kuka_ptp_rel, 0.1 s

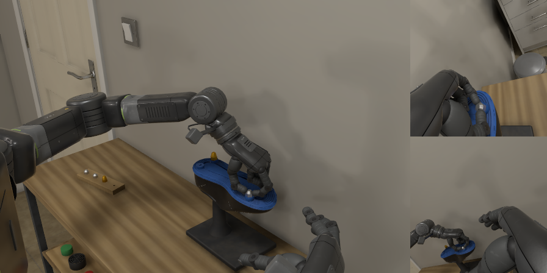R joints 38 38 -15 108 -76 53 -146, 463 -99 356, -21 95 -22, 93 27 25, 96, tips 15 -12 123, 21 106 124, 4 106 125, -13 107 122, -28 104 102. L joints 83 57 -74 94 89 -62 -6, 536 247 205, 0 0 -100, -75 67 0, 3, tips 19 -33 106, 18 -59 108, 6 -44 64, -9 -41 57, -21 -40 52. Torso joints 301. Base. Camera 246 -622 785, 20 88 -43, 97 -24 -6

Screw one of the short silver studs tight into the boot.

L: PTP_REL {A1 -0.26, A2 -0.41, A3 0.49, A4 -1.14, A5 1.84, A6 -0.70, A7 -3.74}
L: GRIP(0.0)
